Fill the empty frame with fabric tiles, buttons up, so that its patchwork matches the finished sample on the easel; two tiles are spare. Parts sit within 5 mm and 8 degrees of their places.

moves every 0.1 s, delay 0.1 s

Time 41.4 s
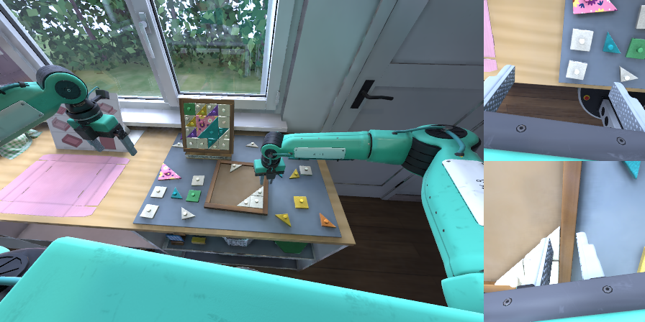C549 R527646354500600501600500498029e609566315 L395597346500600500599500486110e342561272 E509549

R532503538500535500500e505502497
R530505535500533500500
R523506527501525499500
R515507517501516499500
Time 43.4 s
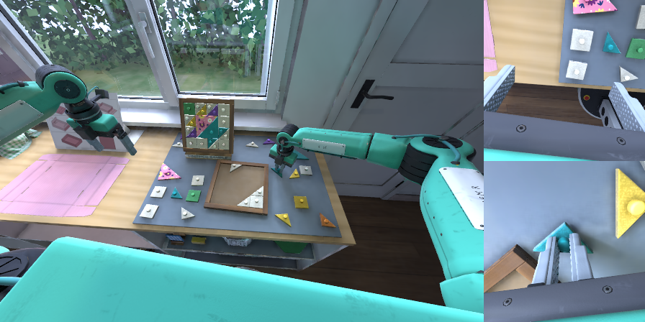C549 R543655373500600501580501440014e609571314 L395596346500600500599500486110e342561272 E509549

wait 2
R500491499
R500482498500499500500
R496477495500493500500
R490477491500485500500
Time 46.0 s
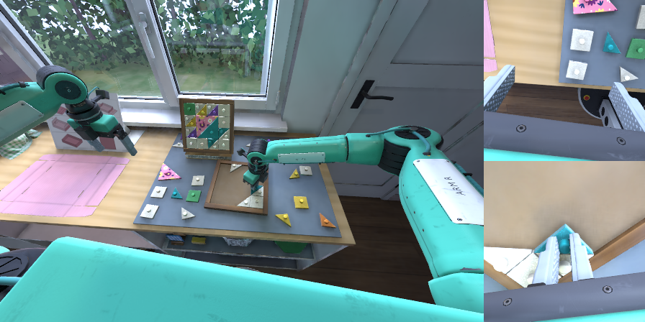C549 R512653348499600501561499579014e597569320 L395597346500600500599500486110e342561272 E509549

R503508499
hold
R503508499500501500500
hold
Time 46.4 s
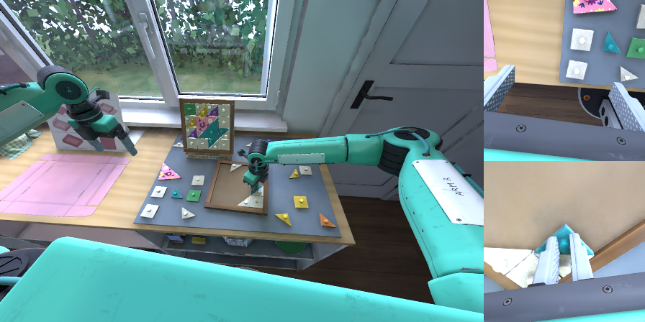C549 R512654349499600501561500579013e597570321 L395597346500600500599500486110e342561273 E509549

hold
R503500499
R502494499
R501492499501500499500
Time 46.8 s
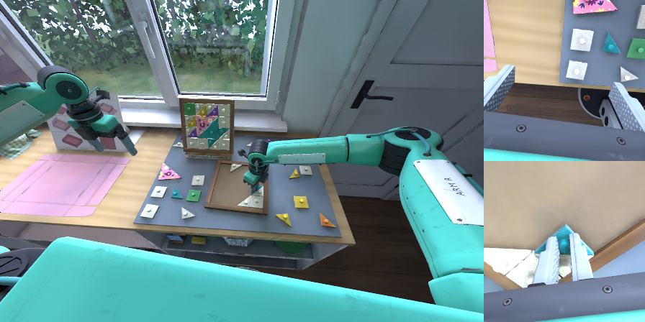C549 R513653348499600501562500578013e598569320 L395597346500600500599500486110e342561272 E509549

R498494499503501499500e497493502
R498500499e496497502
R500503499
R502505499
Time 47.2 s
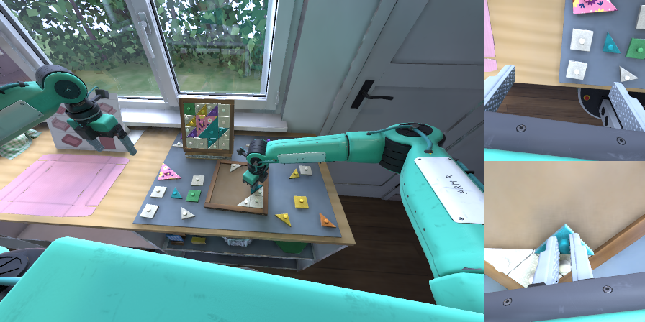C549 R512652349500600504563497578013e597568321 L395596346500600500599500486110e342561272 E509549

R503505498
R502506498
R502507498
R502508498
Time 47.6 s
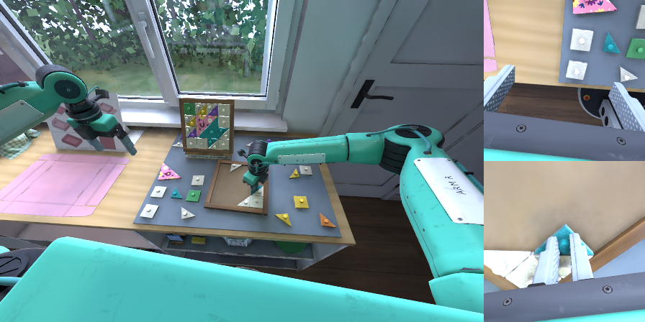C549 R512653349500600504563497578013e597568321 L395596346500600500599500486110e342561273 E509549

hold
R502508498500500500500
hold
R502506498
R502500498
R502493498
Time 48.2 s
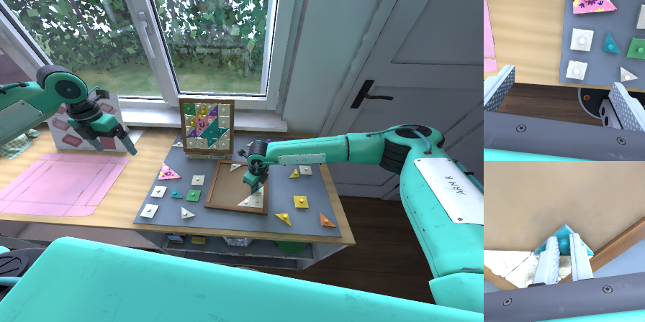C549 R513653349499600504563497578013e597568321 L395596346500600500599500486110e342561273 E509549

R500492499
R498495500501500501500
R499500500
R500503500
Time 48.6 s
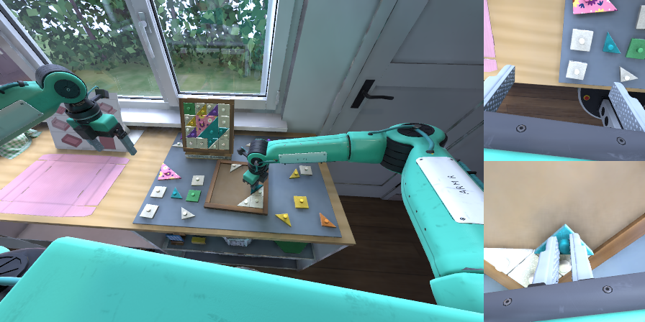C549 R512651349499600505563497578013e597567320 L395596346500600500599500486110e342561272 E509549

R502505499
R503506498
R503506497
R502507497
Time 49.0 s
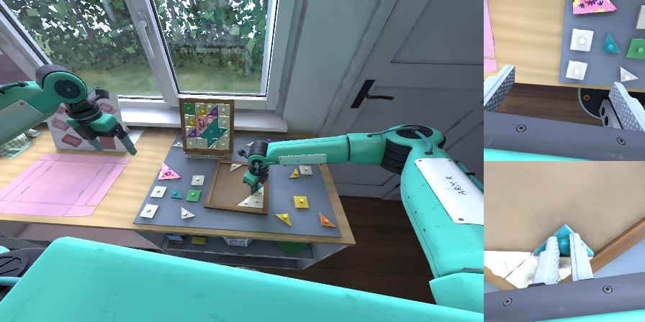C549 R512653349498600505563497578013e598569320 L395596346500600500599500486110e342561272 E509549

R502508497
hold
hold
R502499497
R503491498499501500500
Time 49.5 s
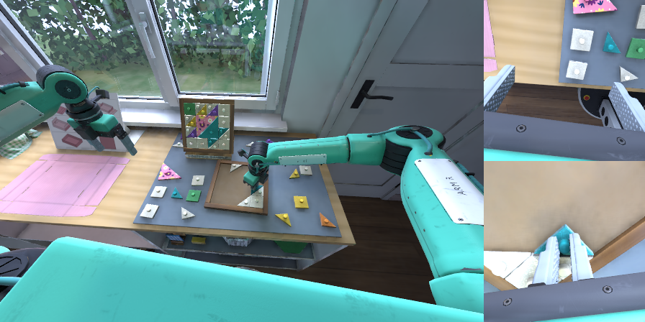C549 R513653349499600505563497578013e598568320 L395597346500600500599500486110e342561273 E509549

R507481503500507500500
R512476508500515500500
R519480514500526500500
R526488520500536500500e512494495
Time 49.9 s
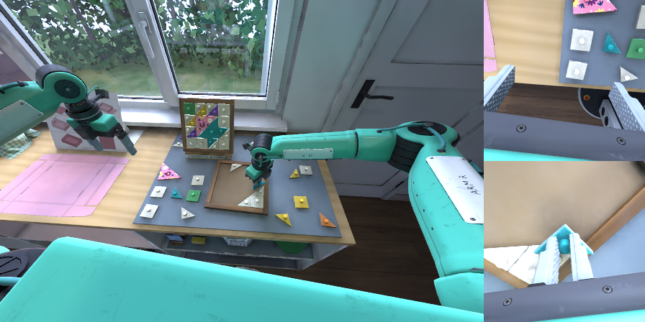C549 R517645352499600505579497562013e602565319 L395596346500600500599500486110e342561272 E509549

R530495524500541500500e511498495
R531499524500543500500e512500494
R531502523501543500500
R531503524501543500500
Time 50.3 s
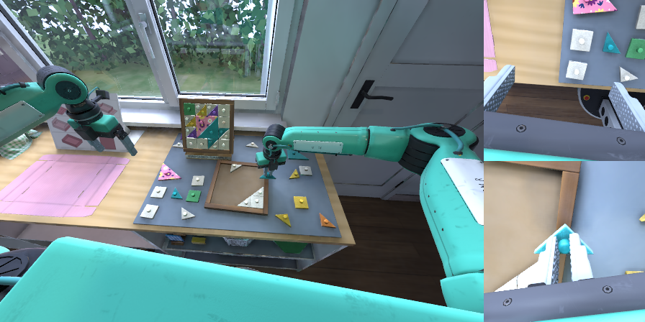C549 R530645363502600504600498503013e607565316 L395597346500600500599500486110e342561272 E509549

R530506523501542500500
R528507521501539500500
R522507516501530499500
R515508511500520499500
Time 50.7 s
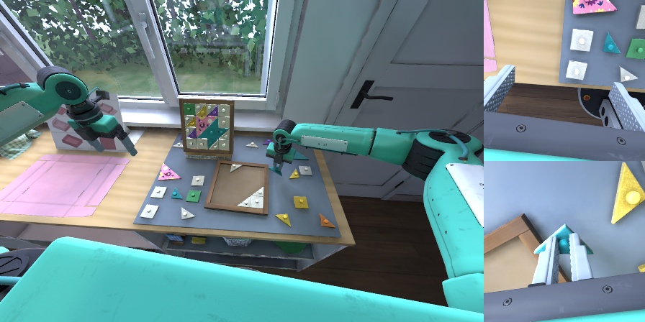C549 R542648372504600503586498449013e610568314 L395597346500600500599500485110e342561272 E509549

R507510505500510500500
R502512501
R501512499501500500500
R501511498
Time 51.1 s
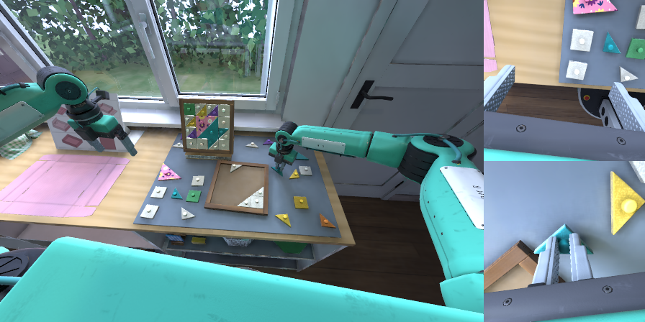C549 R543653374504600503581498441013e609571314 L395597346500600500599500486110e342561272 E509549

R501509498
R500506499
R500505499
hold
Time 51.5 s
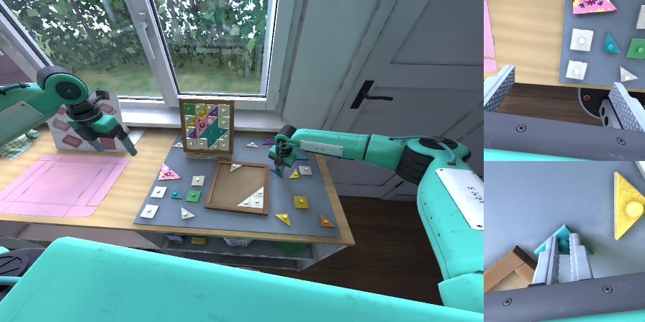C549 R543656374504600503581499441013e609572315 L395597346500600500599500486110e342561272 E509549

hold
R500502499
R500500499500500500510
R500499499500500500507
hold
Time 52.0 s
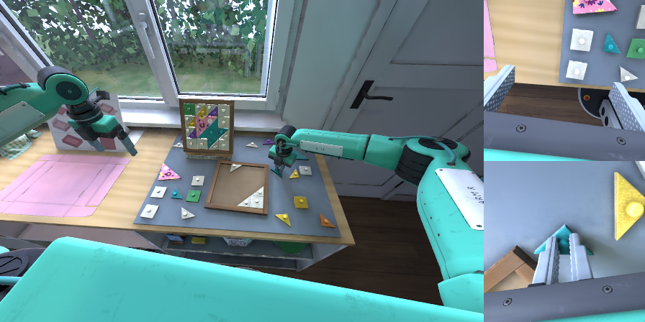C549 R543656374504600503581498441023e608572315 L395597346500600500599500486110e342561272 E509549

R501499498
R501498498
R501493499
R500488498500500500540
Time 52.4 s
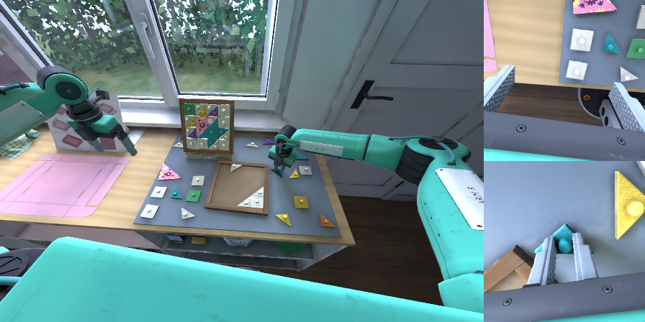C549 R543655374504600503581498441020e609572314 L395597346500600500599500486110e342561272 E509549

R494482493500500501540e500489502
R486477487500500501540
R475475477499500501540
R466477469499500501500
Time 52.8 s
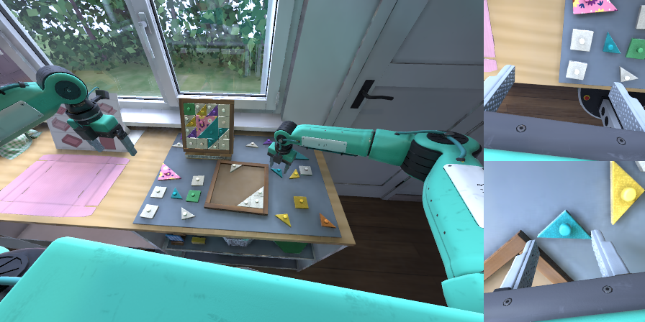C549 R539647370503600503581499441079e609566315 L395597346500600500599500486110e342561272 E509549

R461478465499500501500
R459479464499500502500
R460486464
R464493466499500502500
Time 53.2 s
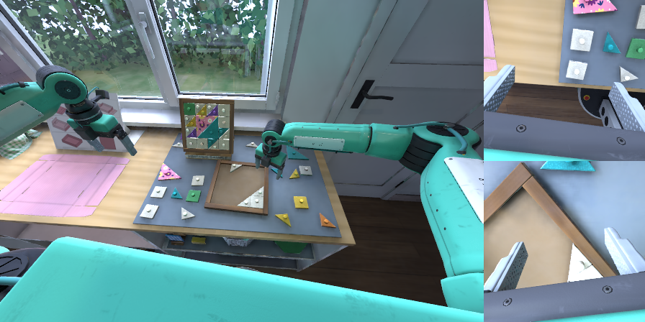C549 R522638355501600502581500441090e604563318 L395597346500600500599500486110e342561272 E509549

R472497474
R481499483
R491500491
hold
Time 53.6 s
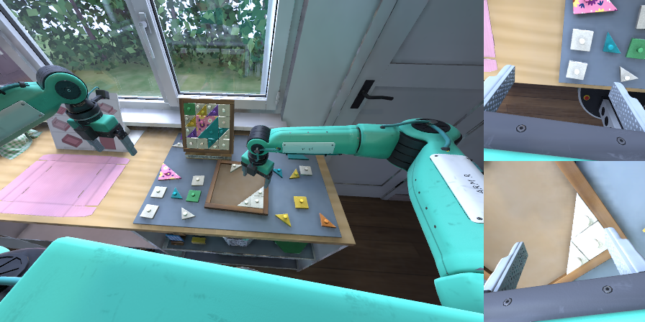C549 R511637345500600501581501441090e599564320 L395597346500600500599500486110e342561272 E509549

hold
R501499499
R502499500500500500460
R508502504500500500460
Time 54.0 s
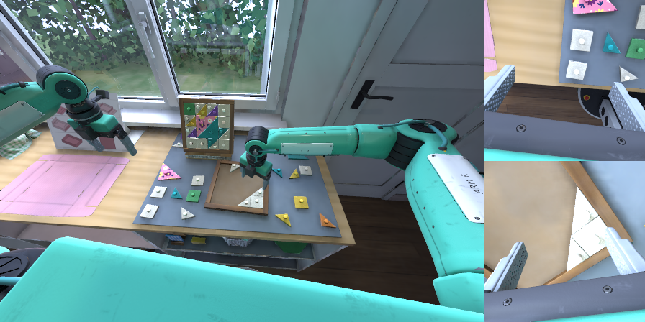C549 R511637345500600501581501441082e599564320 L395597346500600500599500485110e342561272 E509549

R515505511500500500460
R526509521500500501468e514501494
R535513529
R541514533
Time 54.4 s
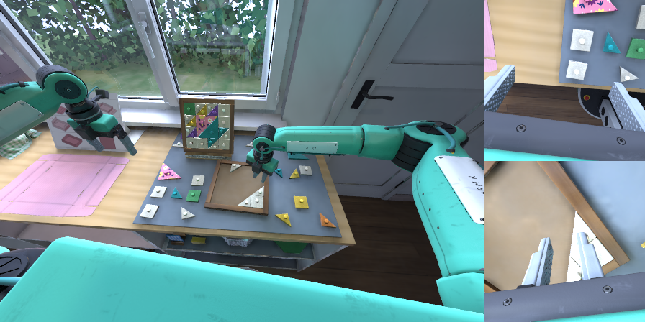C549 R521641354499600501581501441028e604565318 L395596346500600500599500486110e342561272 E509549

R542515534500501500500
R541514533
R538512531
R529510524
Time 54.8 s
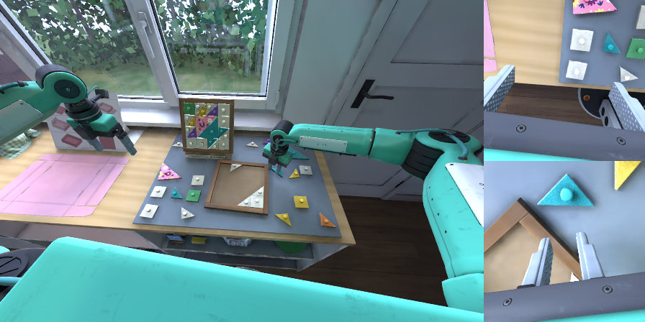C549 R538647369499600500580501441028e610568314 L395596346500600500599500486110e342561272 E509549

R519508516
R510504507
hold
hold
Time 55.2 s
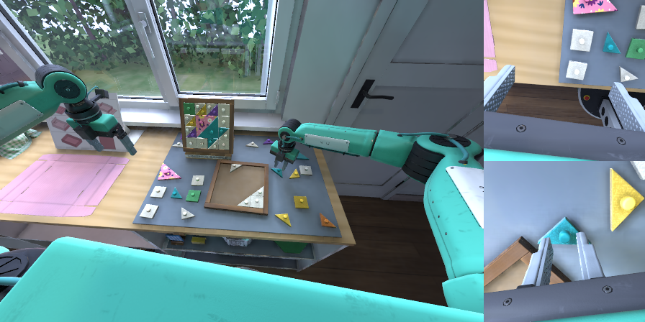C549 R543650373499600501580501440028e611569314 L395596346500600500599500486110e342561272 E509549

hold
R500505499
R500510498
R500512498
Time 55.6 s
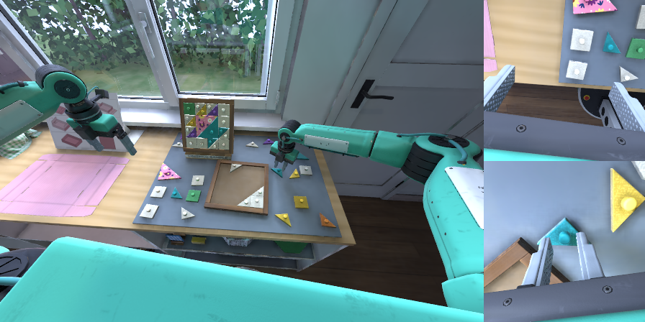C549 R543652373500600501580501440028e610571314 L395596346500600500599500486110e342561272 E509549

R501510499
R501506499
hold
R500499499
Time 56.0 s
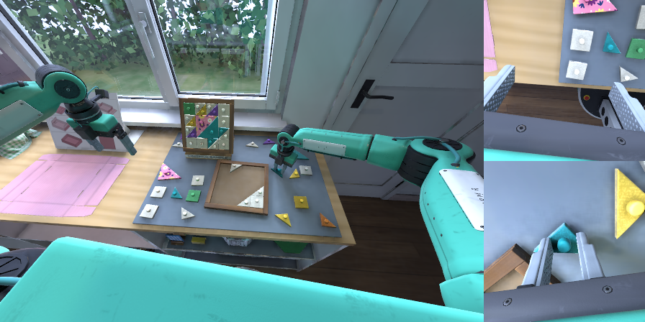C549 R543655373500600501580501440028e610572314 L395596346500600500599500486110e342561272 E509549

R500499499500500500480
hold
hold
hold
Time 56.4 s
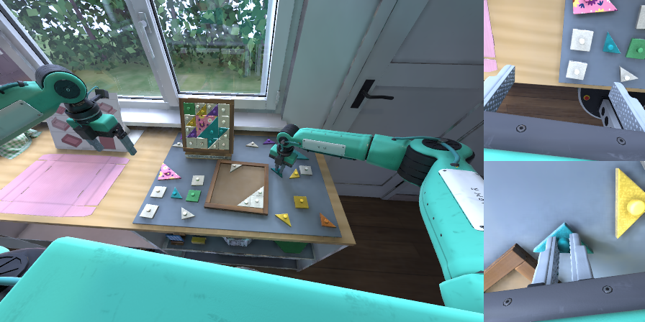C549 R543655373500600501580501440013e610572314 L395596346500600500599500486110e342561272 E509549

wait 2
R501490499
R500482498
R496477495500493500500
R490477490500485500500
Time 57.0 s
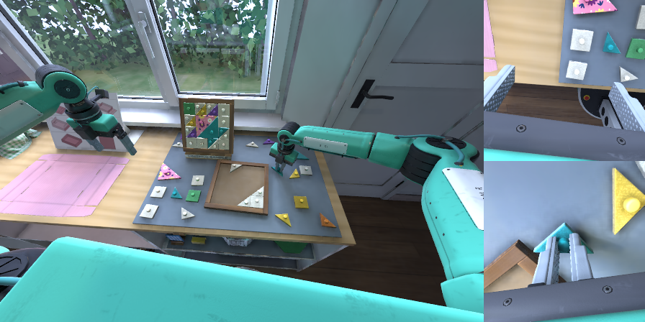C549 R543650373500600501581501441013e611569314 L395596346500600500599500486110e342561272 E509549

R482482485500474500500
R475489479500464500500e491490506
R471495475500459500500e488494507
R470498475500457500500
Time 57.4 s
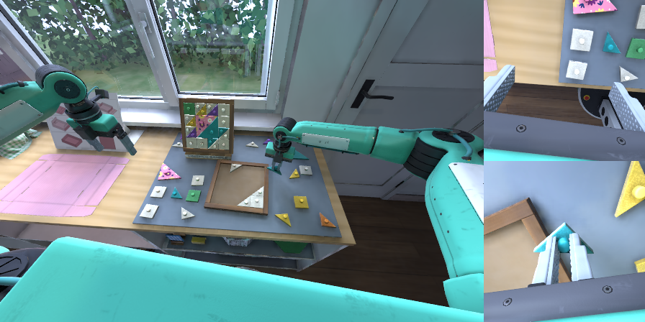C549 R534644366500600501598500482013e608565315 L395596346500600500599500486110e342561272 E509549

R470501474500457500500
R470502475500457500500
R471502476500458501500
R473503477499461501500
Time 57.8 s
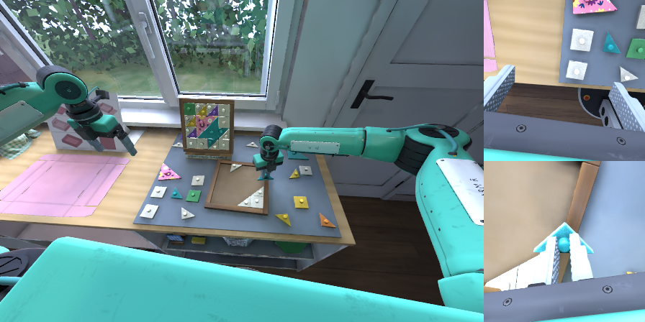C549 R520645355500600501589499545013e602566318 L395597346500600500599500486110e342561272 E509549

R480504481500470500500
R487504487500480500500
R494502493500490501500
hold
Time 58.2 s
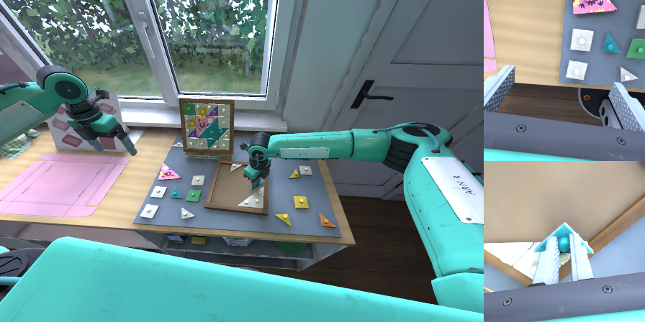C549 R512647348500600501564500577013e598567320 L395597346500600500599500486110e342561272 E509549

R501499499500500500500
hold
R500500499
R501504499
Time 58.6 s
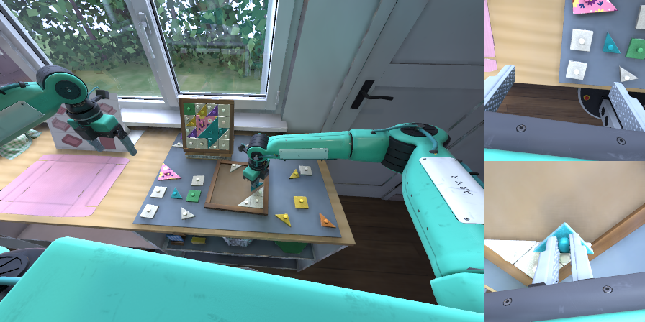C549 R512647348500600501564500577013e598567320 L395597346500600500599500485110e342561272 E509549

R501508499
R501509499500499500500
R501509499
R502507499
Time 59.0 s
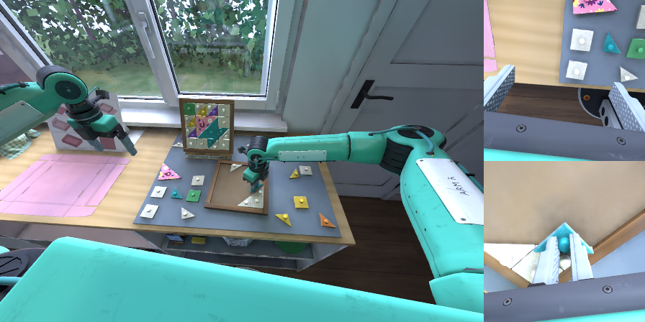C549 R512651348500600500563500578013e597569320 L395597346500600500599500486110e342561272 E509549

R502505499
R502505499e498500501
R502504499
R501502500
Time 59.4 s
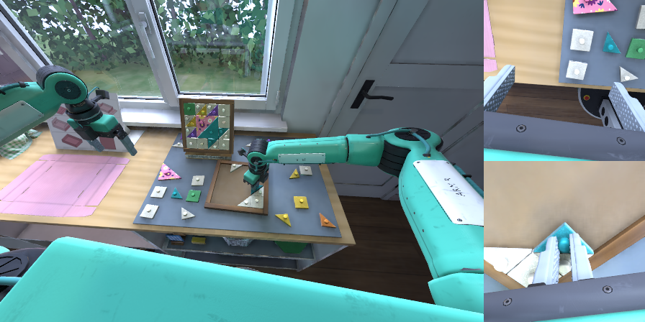C549 R513653348500600500563500578013e597569320 L395596346500600500599500486110e342561272 E509549

hold
R501500499
hold
R501500499500500500510
R501500499500500500503
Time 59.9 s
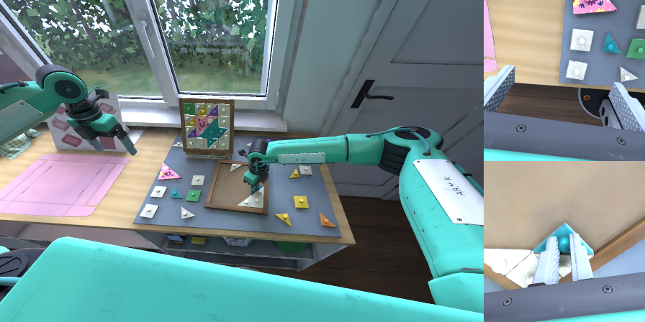C549 R513653348500600501563500578014e597569320 L395596346500600500599500486110e342561272 E509549

R500499499500500500497
hold
R501498499
R501491499
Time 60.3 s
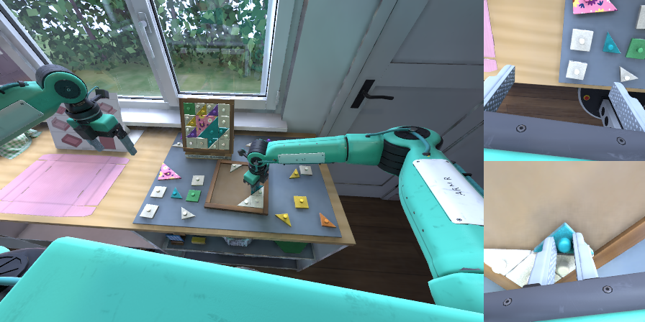C549 R513653348500600500563500578020e597569320 L395596346500600500599500486110e342561272 E509549

R502484500500500500508
R509481503
R519484506
R533490512
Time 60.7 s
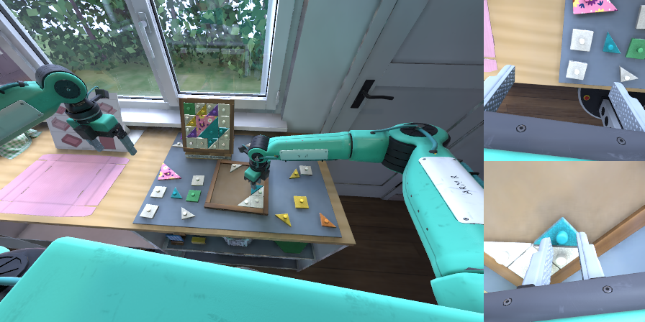C549 R516647349500600500563500578028e601565319 L395596346500600500599500486110e342561272 E509549

R544496518500499500500
R551499520
R553500520500499500500
R553500521
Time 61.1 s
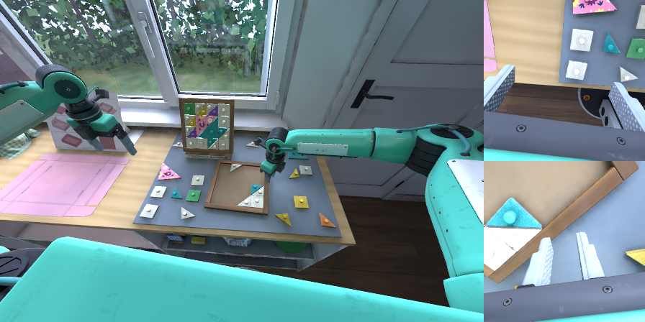C549 R534646357500600500562500578028e614564312 L395596346500600500599500485110e342561272 E509549

R553499522501499500500
R553500522e521498485
R553501521500499500500e517499487
R551503520500499500500e514502489
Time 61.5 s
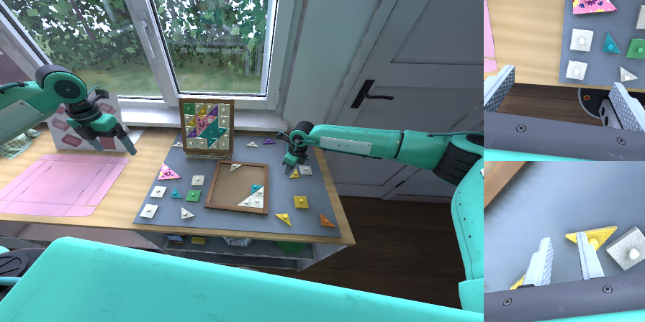C549 R557646367500600501561499579028e624564306 L395597346500600500599500486110e342561272 E509549

R548506519500499500500e511504490
R537507514e507504493
R525506509
R512504504
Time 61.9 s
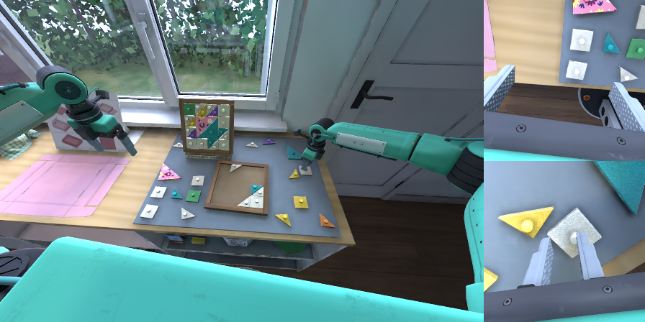C549 R575649375499600500560500580028e627566302 L395597346500600500599500486110e341561272 E509549

R504500501
hold
hold
R499505498
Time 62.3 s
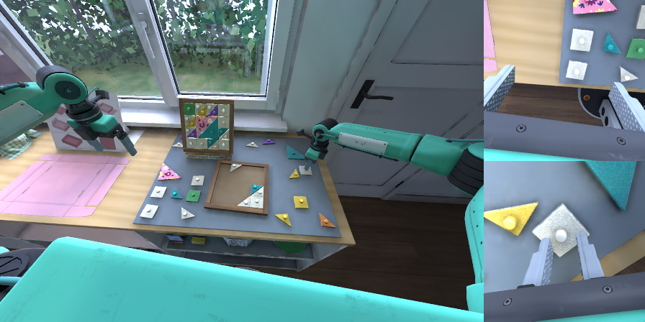C549 R577650376500600500560500580028e627566302 L395597346500600500599500486110e341561272 E509549

R498510497
R499512497
R500510497
R501506498
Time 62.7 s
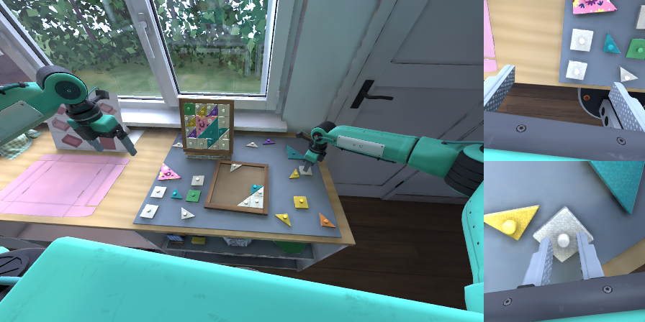C549 R577654375500600500560500580028e627568303 L395597346500600500599500486110e341561272 E509549

hold
hold
R500499499501499500480
hold
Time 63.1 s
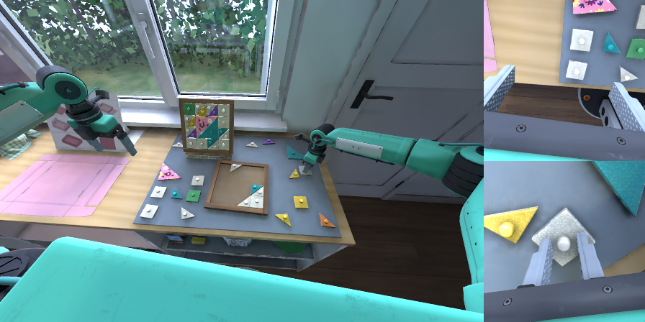C549 R577655375500600501560500580028e627568303 L395597346500600500599500486110e341561272 E509549

R501499499500500500500
hold
hold
hold
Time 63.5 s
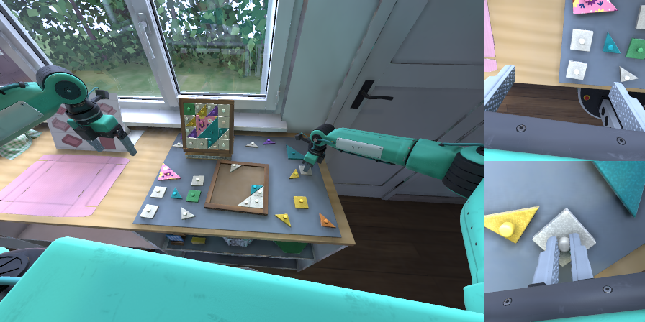C549 R577655375500600501560499580013e627568303 L395597346500600500599500486110e341561272 E509549

R500491499500500500504
R499483498
R491477496
R480477494
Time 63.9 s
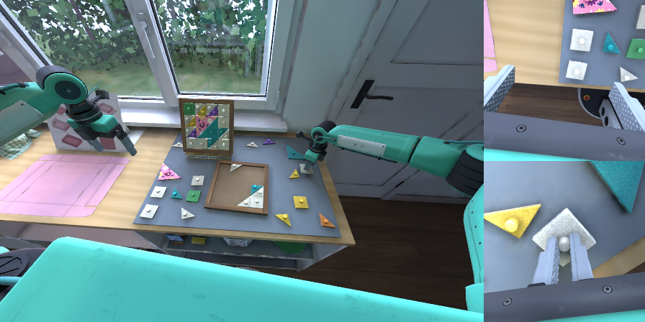C549 R575649374500600501560499580013e627565302 L395597346500600500599500486110e341561272 E509549

R464482490
R451489486500501500500
R443495484e477497518
R441498484e470498522
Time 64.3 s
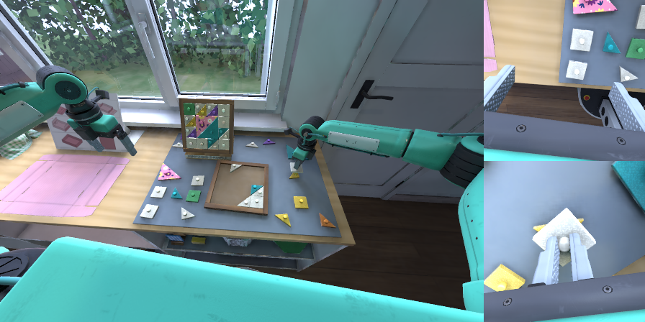C549 R555644369500600501561499580013e621563308 L395597346500600500599500486110e341561272 E509549

R441499484
R441500484
R443502484
R447504485501501500500
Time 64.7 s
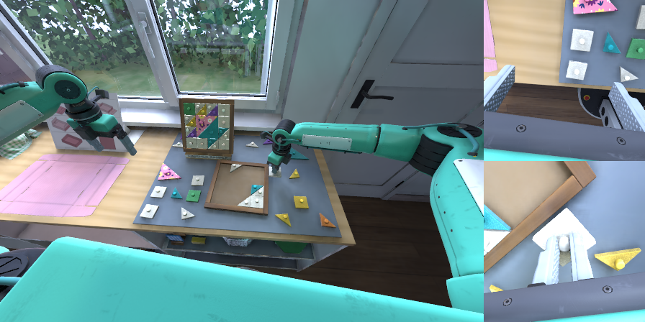C549 R530644363500600501560499580013e606564317 L395596346500600500599500486110e342561272 E509549

R459505488
R473505491
R488503495500500501500
hold
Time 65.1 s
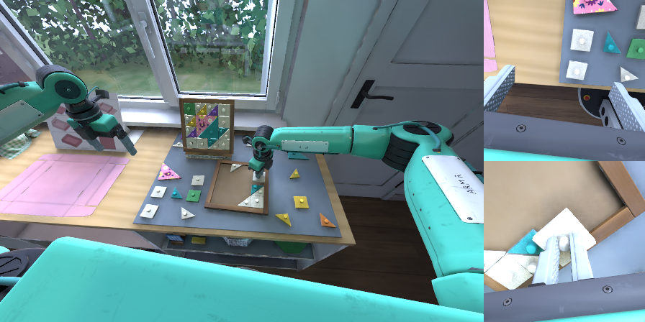C549 R517647359501600501561499579013e598566320 L395597346500600500599500486110e342561272 E509549

hold
hold
R501503499
R501508499
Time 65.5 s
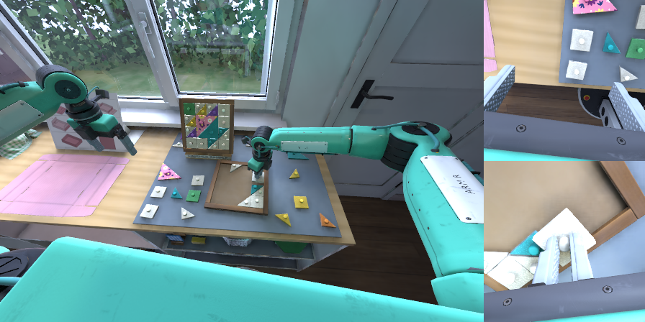C549 R517647359500600501561499579013e598566320 L395596346500600500599500485110e342561272 E509549

R501510499
R501509499
R501507498
R501505497
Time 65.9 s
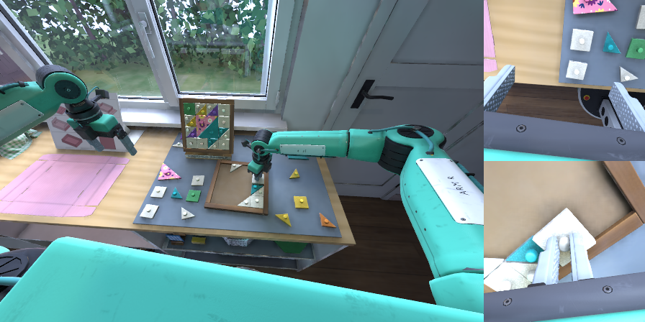C549 R517652359500600501561499579013e597569320 L395596346500600500599500486110e342561272 E509549

R501504498
R501504498
hold
R501501499
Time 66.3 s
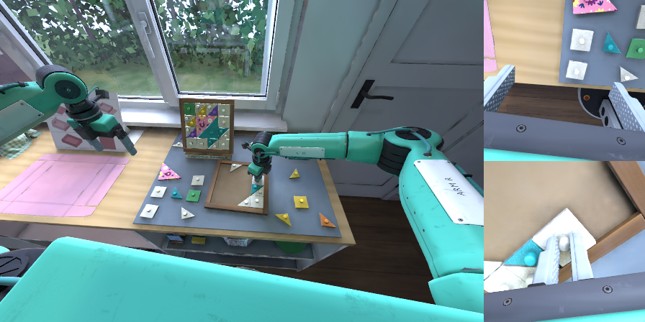C549 R517653359500600501561499579013e597570320 L395596346500600500599500486110e342561272 E509549

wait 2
R501500499500500500510
R501499499500500500507
hold
R501497499
